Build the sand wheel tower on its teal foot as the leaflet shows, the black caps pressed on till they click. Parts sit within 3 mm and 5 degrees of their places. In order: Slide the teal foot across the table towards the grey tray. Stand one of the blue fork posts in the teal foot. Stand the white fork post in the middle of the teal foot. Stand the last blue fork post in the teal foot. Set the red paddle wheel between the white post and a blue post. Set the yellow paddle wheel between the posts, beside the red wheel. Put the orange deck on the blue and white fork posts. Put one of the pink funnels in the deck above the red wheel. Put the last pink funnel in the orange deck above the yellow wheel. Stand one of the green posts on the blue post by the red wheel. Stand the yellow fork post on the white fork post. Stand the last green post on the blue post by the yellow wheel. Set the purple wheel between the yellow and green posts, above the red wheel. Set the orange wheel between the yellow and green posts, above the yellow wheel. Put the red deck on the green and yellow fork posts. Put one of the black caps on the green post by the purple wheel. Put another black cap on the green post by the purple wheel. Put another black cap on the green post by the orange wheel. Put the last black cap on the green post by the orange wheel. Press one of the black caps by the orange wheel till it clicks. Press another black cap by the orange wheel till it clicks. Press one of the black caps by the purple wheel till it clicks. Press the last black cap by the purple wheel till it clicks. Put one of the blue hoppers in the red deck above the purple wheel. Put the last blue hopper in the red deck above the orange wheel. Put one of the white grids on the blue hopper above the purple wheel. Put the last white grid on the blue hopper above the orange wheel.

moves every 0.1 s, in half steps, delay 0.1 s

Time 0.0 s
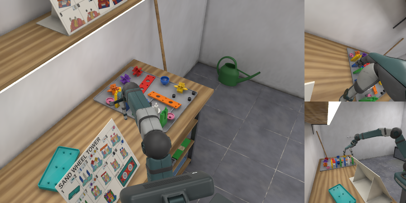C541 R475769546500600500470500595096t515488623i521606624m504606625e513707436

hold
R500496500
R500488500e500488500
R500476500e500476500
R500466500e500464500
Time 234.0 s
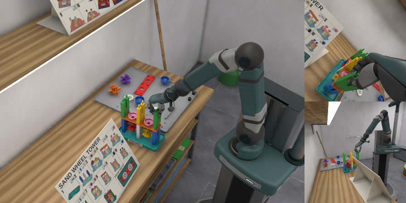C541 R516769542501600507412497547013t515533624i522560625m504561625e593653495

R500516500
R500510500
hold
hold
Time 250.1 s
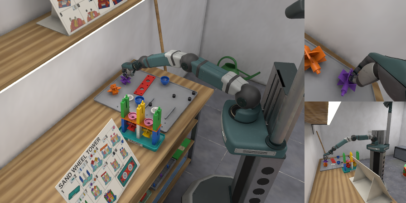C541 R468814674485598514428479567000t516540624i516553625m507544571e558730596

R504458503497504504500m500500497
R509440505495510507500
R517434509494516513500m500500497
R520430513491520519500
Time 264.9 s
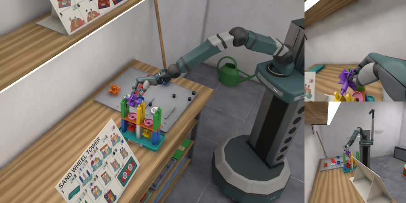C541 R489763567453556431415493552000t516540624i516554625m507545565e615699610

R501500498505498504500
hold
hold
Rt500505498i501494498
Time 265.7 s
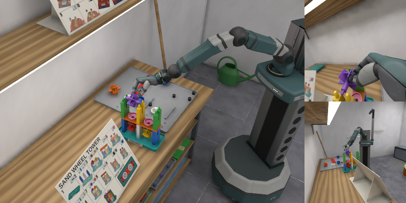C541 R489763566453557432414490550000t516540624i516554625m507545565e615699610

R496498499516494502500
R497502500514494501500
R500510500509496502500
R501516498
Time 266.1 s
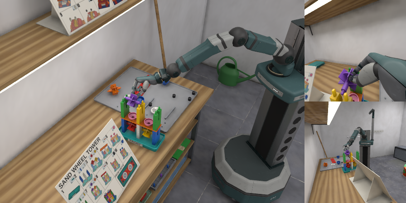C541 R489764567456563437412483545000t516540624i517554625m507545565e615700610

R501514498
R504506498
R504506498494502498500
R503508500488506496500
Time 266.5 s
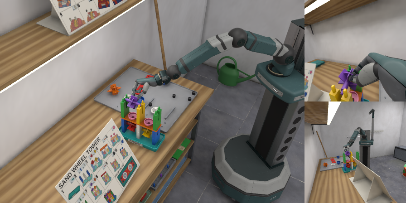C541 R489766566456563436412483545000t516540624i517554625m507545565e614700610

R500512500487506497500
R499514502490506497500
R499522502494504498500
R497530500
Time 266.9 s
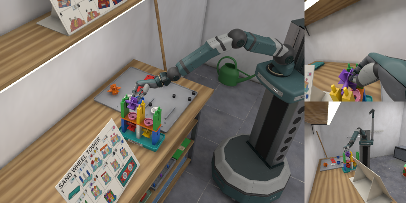C541 R489769566455559433414490549000t516540624i517554625m507545565e614702609

R497536500
R500538500
R502534501
R500530500
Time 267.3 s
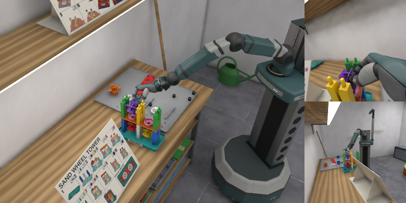C541 R489777566455558433414490550000t516540624i517554625m507545565e612707609

R500518500
R500506500
hold
hold
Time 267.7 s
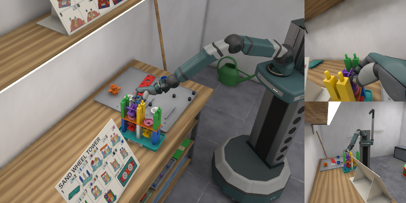C541 R489780566454558433414490550000t516540624i517554625m507545565e611709609

Rt500504499i500496499
Rt500501500i500499500
Rt500499500i500501500
Rt500497500i500503500
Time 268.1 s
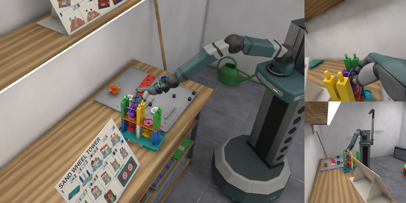C541 R489780566454558433414490550000t516539624i516554626m507545565e611709609

Rt500495500i500505500
hold
hold
hold
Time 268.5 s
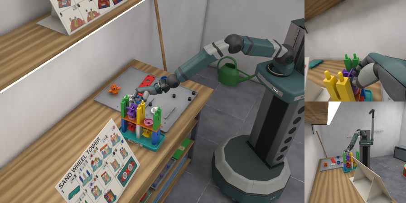C541 R489780566454558433414490550003t516535624i516559626m507545565e611709609

R500498503
R507488513t500499500
R513474525500502500500m500500501
R511458526502502501500i500501500m500498504
R506450525503502500500m500499503
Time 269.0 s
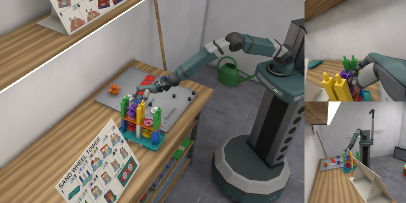C541 R491776570454559434414490551003t516534624i516559626m507545565e613703611

R504460541507502500500i499501500m500498505
R506472565512504501500t499499501
R509480587516504502500m500499504
R510480599517506501500
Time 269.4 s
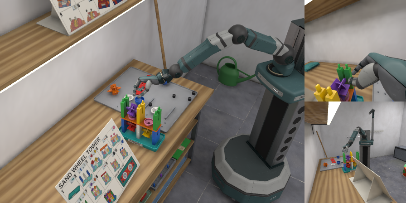C541 R492768581452562438416486552004t515533624i515560626m507542571e616695616

R515480602517506501500
R518480602520506500500m499501502
R521482601520506500500
R522482603520506500500
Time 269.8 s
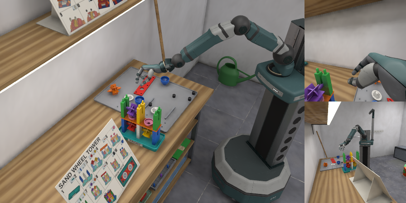C541 R494765600449568448418479553004t515533625i515561626m507542573e619688622

R525480602518506499500
R529480600520506497500
R533480598520506497500
R535480600520506497500
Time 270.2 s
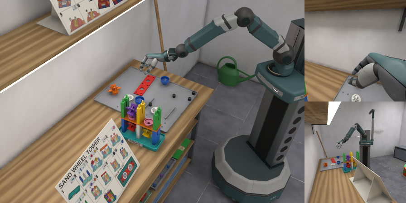C541 R500761621447575460420472553004t515533625i515561626m506543574e624681630

R539480598521506496500
R541480594521506496500
R544480594519506495500
R547480594519506495500
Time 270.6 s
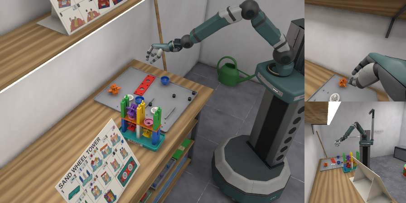C541 R508757642448581474421465551004t515533625i515561626m506543574e630674636

R551480592519506495500
R553478589520504493500
R554478584520504493500
R552482577518504493500
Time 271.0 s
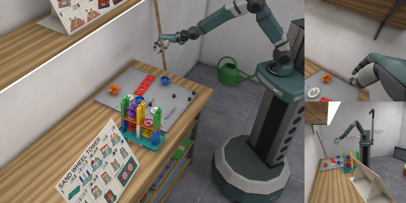C541 R518753662450586488422461549004t515533625i515561626m506543574e638668642

R542488560514504495500
R528492542509502494500
R516494522505502496500
R506498509
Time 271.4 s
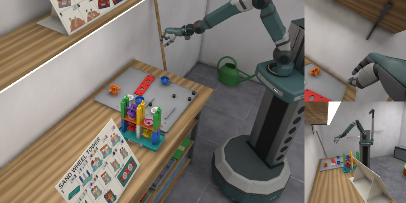C541 R527750675453588498421459547004t515533625i515561626m506543574e644664644

hold
hold
Rt500500499i500501500
Rt500495500i500507501m500500504
Rt500482502i499521502m499502519
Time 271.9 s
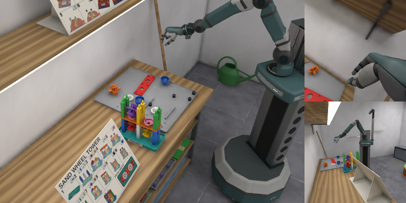C541 R528750676454589499421460547005t515533625i516561626m506543574e645664644

Rt500468502i501531501m498522542
Rt501465499i503534498m498555545
Rt500471496i502523497m499553530
Ri505514497m500537509
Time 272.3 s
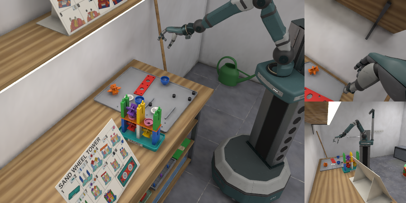C541 R528750676454589499421460547058t515504627i516591627m504564617e645664644

Rt500492498m500519500
Ri503503499
hold
B500500506
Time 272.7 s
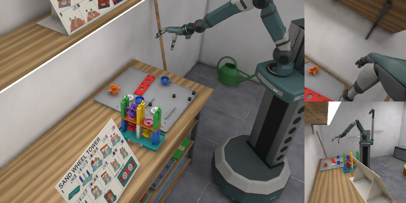C541 R528750676454589499421460547096t515488623i521605624m504605626e645664644

B500500518
B500500532
R500500497 B500500544
R500500497 B500500554
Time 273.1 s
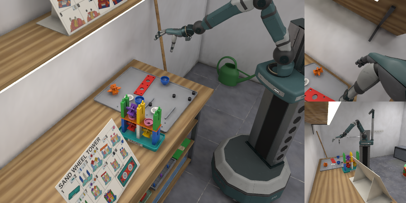C541 R526750668454589497419460543096t515488623i521605624m504606625e644664642

R500500497500500500500 B500500563
B500500570
B500500575
B500500578
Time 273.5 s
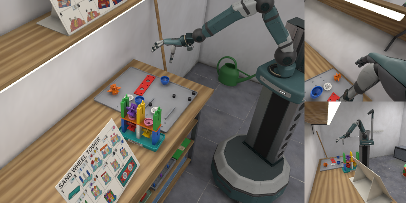C541 R524750635455589488413460528096t515488623i521606624m504606625e644664631

B500500578
B500500575
B500500571
B500500565
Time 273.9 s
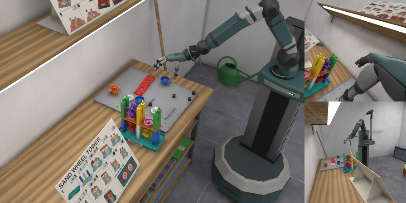C541 R528750594459589478409460507096t515488623i521606624m504606625e647664618

B500500557
B500500546
B500500534
R501500502 B500500521
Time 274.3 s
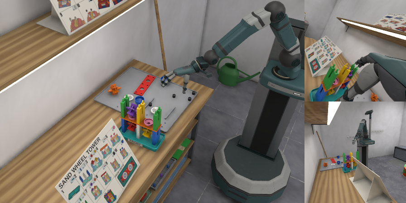C541 R539750563464589471409460490096t515488623i521606624m504606625e652664607

B500500509
R499500502 B504500502
B510500499
B518500499
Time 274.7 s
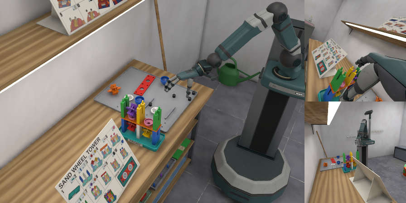C541 R541750559464589470409459488096t515488623i521606624m504606625e652664606

B526500499
R500500498 B533500500
B540500500
B546500500
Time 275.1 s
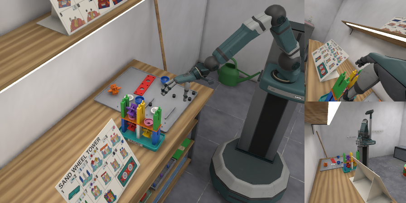C541 R535750548464589470409460488096t515488623i521606624m504606625e645664593

B551500500
B557500500
B562500500
B565500500
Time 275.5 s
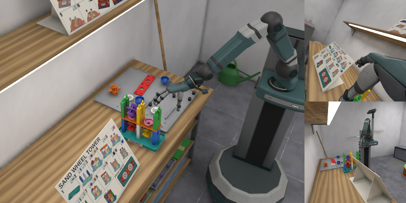C541 R527750531464589470409460488096t515488623i521606624m504606625e638664578

B568500500
B571500500
B573500500
B574500500
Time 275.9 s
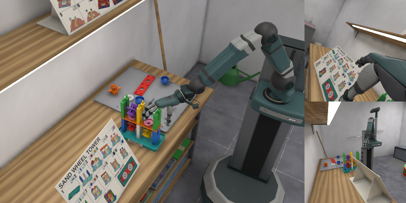C541 R514750505464589470409460488096t515488623i521606624m504606625e625664552

B574500500
B573500500
B571500500
B569500500
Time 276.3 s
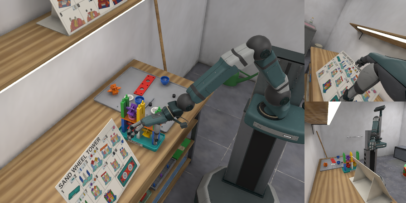C541 R499750477464589471409460488096t515488623i521606624m504606625e610664524

B567500500
B562500500
B558500500
B553500500
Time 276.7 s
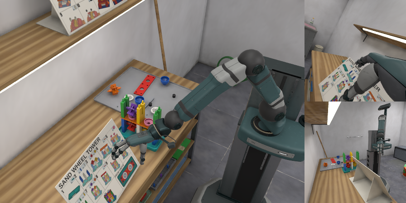C541 R485750449464589471409460488096t515488623i521606624m504606625e595664494

B547500500
B541500500
B534500500
B527500500
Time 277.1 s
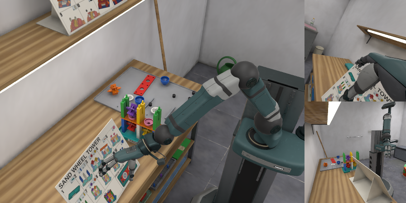C541 R476750431464589471409460488096t515488623i521606624m504606625e586664477

B520500500
B513500500
hold
B501500496
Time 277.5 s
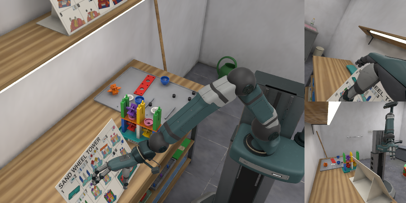C541 R472750425464589471409460488096t515488623i521606624m504606625e584664472

B502500488
B504500478
R498502499 B506500470
B508500461
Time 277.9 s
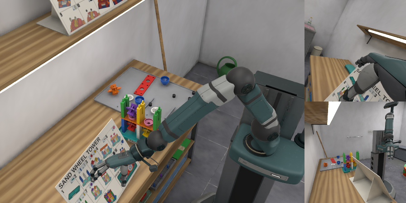C541 R470750429463589472409460491096t515488623i521606624m504606625e583664473

B509500453
R498500501500500500500 B510500446
B512500440
B513499433
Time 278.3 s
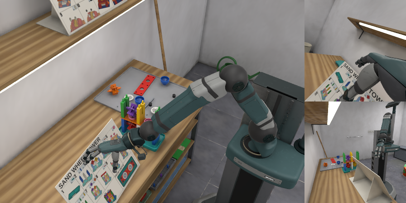C541 R460750449460589477409460503096t515488623i521606624m504606625e577664477

B514499428
R501500502 B515499424
B516499421
B516499418
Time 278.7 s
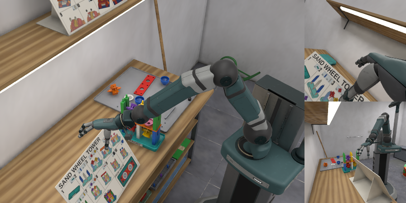C541 R449750486456589487412460525096t515488623i521606624m504606625e568664487

R498500501 B516499417
B517499415
B517499415
B516499417
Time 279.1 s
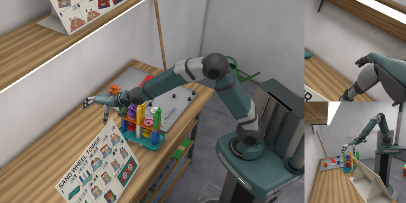C541 R446750521454589497419460543096t515488623i521606624m504606625e564664495

B515499419
B515499423
B515499426
B514499432
